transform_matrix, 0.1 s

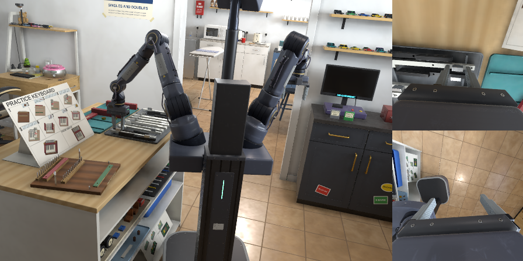R 287 -426 1108, 0 0 -100, 0 -100 0, 110. L 260 510 895, -1 0 -100, 33 94 0, 38. Base. Camera -1444 238 1544, 93 -8 -35, -6 -100 8
right matrix: 1.000 0.000 -0.002 0.287 0.000 -1.000 0.001 -0.426 -0.002 -0.001 -1.000 1.108; gripper: 0.110
left matrix: -0.944 0.329 -0.012 0.260 0.329 0.944 0.002 0.510 0.012 -0.002 -1.000 0.895; gripper: 0.038
base: 0.000 0.000 0.000

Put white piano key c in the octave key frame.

right matrix: 1.000 0.000 -0.001 0.286 0.000 -1.000 0.001 -0.426 -0.001 -0.001 -1.000 1.108
left matrix: -0.944 0.329 -0.010 0.259 0.329 0.944 0.002 0.511 0.011 -0.001 -1.000 0.888
